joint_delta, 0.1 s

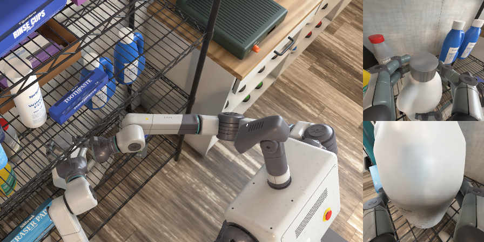R joints 86 -6 -55 59 -130 28 -100, 802 292 108, 56 77 -32, 81 -59 0, 111, tips 0 -66 146, 12 62 147, -12 61 147. L joints 55 52 -5 103 -107 46 -105, 801 302 240, 86 -43 -28, -45 -89 -1, 50, tips 0 34 145, 12 -33 147, -12 -33 147. Torso joints 18. Camera 205 648 1517, 25 -45 -85, -75 -65 12

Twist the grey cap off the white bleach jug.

R500500501500498501503485t500528503i500473502m500470501 L502483505588251546751485t500471491i500523494m500523494
